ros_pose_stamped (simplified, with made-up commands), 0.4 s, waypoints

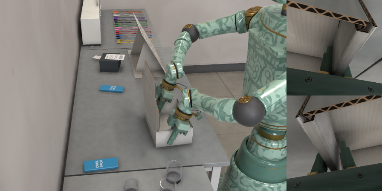R 541 -100 34, 36 3 -93, -8 100 0, 24. L 523 129 28, 36 3 -93, -8 100 0, 9. Base. Camera 752 1132 856, -10 -85 -51, -99 11 1
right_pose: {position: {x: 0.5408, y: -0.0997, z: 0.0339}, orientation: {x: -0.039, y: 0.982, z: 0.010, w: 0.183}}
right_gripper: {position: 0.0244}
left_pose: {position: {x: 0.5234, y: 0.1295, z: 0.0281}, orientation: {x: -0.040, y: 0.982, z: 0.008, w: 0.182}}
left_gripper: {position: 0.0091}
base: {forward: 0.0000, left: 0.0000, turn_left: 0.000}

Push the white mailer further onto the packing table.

right_pose: {position: {x: 0.5413, y: -0.0998, z: 0.0332}, orientation: {x: -0.039, y: 0.982, z: 0.010, w: 0.183}}
left_pose: {position: {x: 0.5242, y: 0.1290, z: 0.0276}, orientation: {x: -0.041, y: 0.982, z: 0.009, w: 0.182}}
left_gripper: {position: 0.0004}
base: {forward: 0.0303, left: -0.0217, turn_left: 0.001}
